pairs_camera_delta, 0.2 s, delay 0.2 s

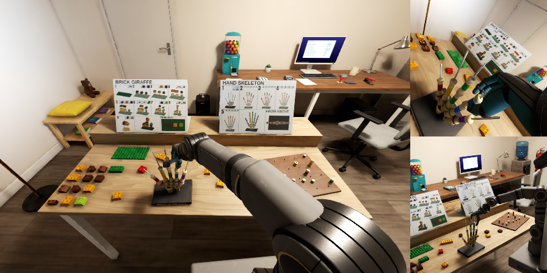R -108 101 605, -19 76 62, -37 -64 67, 21, tips 13 23 104, 20 57 106, 5 56 105. Base. Camera 1415, 0 -79 -62

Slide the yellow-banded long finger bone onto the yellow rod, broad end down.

position x=+35 y=-45 z=-28 rotation rx=-0.4 ry=+2.0 rz=+1.5 grip=+5 thumb thumb_x=-1 thumb_y=-3 thumb_z=+0 index index_x=+0 index_y=+2 index_z=+0 middle middle_x=+0 middle_y=+2 middle_z=+0 | base forward=+0 left=+0 turn_left=+0.0
